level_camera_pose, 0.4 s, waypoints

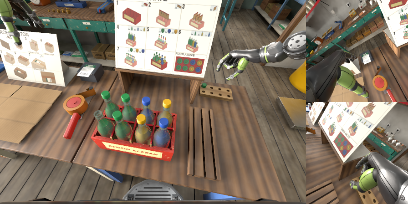R 302 361 442, -35 94 -4, -46 -13 88, 25, tips 15 19 124, 15 75 126, 7 44 74, -10 40 66, -22 39 60. L -386 183 424, 0 100 0, 1 0 -100, 96, tips 15 12 123, 21 -106 124, 4 -106 125, -13 -107 122, -28 -104 102. Base. Head 0 52. Camera 600, 0 78 62, 100 0 0
R576590360465594496454487588025t500500500i500500500m500500500r500500500l500500500 L404546356500600500501500400096t500500500i500500500m500500500r500500500l500500500 B500500500 E500500

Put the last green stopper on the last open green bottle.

R582600386458591503489491599025 L403546356500600500501500400096
